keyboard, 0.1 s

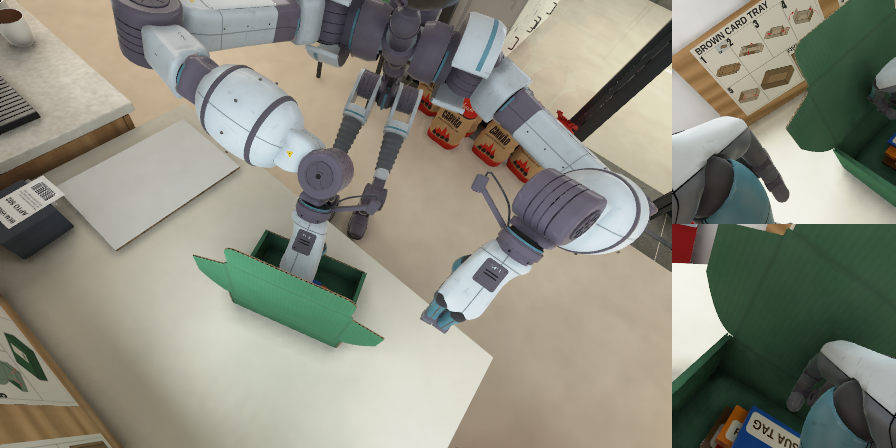R 33 662 247, 0 100 1, -37 1 -93, 38, tips 22 18 142, 23 98 144, 9 55 85. L 270 543 169, -1 100 0, 61 1 79, 13, tips 22 -35 153, 23 -82 155, 8 -55 92. Base. Camera 740, 14 85 50, 99 -16 0

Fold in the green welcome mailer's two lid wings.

R> a10 r18 w6 e1 l1 z9 thumb 2 -1 2 index 0 1 1 middle 0 -1 2 L> a14 r13 w3 k1 q2 j1 z3
